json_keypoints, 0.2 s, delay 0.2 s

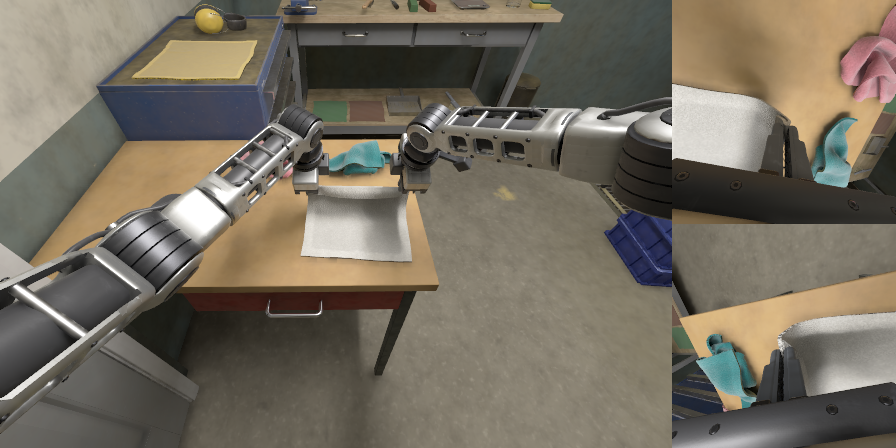R 636 -155 894, 39 0 -92, -92 -1 -39, 3. L 635 58 892, 38 0 -92, 92 1 38, 4. Base. Head 0 49. Camera 119 0 1349, 66 0 -75, 0 -100 0
{"right": {"points": [589.5, -154.7, 1004.2, 646.5, -154.6, 898.0, 625.4, -154.8, 889.1]}, "left": {"points": [589.0, 58.1, 1003.3, 645.9, 58.6, 897.0, 623.5, 58.4, 887.7]}, "base": [0.0, 0.0, 0.000], "head": [-0.001, 0.851]}

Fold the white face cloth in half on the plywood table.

{"right": {"points": [549.0, -151.3, 1017.4, 608.9, -154.8, 912.9, 589.3, -153.7, 903.8]}, "left": {"points": [559.0, 62.3, 1010.6, 619.7, 58.8, 906.4, 597.9, 60.0, 896.4]}, "base": [0.2, 0.1, 0.000], "head": [-0.003, 0.853]}
